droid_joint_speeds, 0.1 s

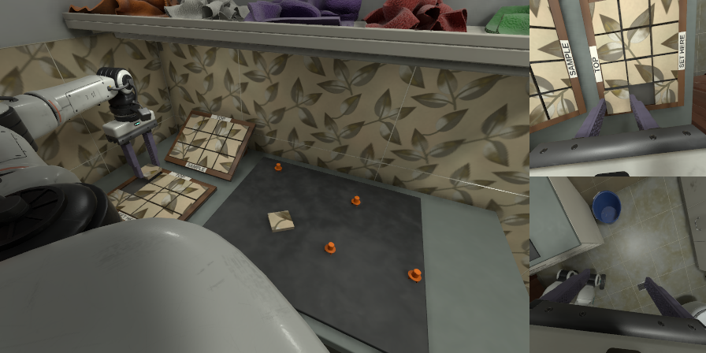R joints 135 61 -118 102 -67 98 -142, 419 -336 219, 0 0 -100, 0 -100 0, 128. L joints 93 110 -94 64 -90 88 -106, 151 770 43, 0 0 -100, -86 -51 0, 55. Torso joints 313. Base. Head 56 38. Camera 118 72 475, 44 65 -62, 83 -56 0

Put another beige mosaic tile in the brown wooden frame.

[0.00, 0.00, 0.00, 0.00, 0.00, 0.00, 0.00, 0.00, 0.00, 0.02, -0.14, 0.02, 0.06, -0.13, 0.00, 0.63, 0.000, 0.000, 0.000, 0.00, 0.00, 0.00]
